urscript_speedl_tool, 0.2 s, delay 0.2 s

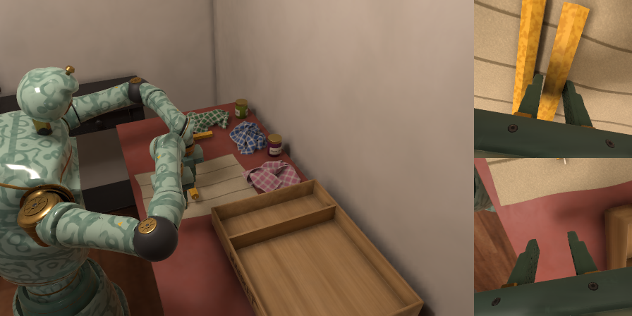R -184 800 832, 1 100 0, 93 -1 36, 40. L -175 863 1033, 1 100 0, 93 0 36, 28. Base. Camera 906, 0 60 80, 100 1 0

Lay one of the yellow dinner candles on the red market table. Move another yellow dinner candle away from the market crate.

speedl(in_tool([0.000, 0.000, 0.000, 0.00, 0.00, 0.00]), a=5) # right
rq_move(163) # right
speedl(in_tool([0.003, 0.000, 0.044, 0.00, 0.00, 0.00]), a=5) # left
rq_move(199) # left
set_base([0.000, 0.000, 0.00])
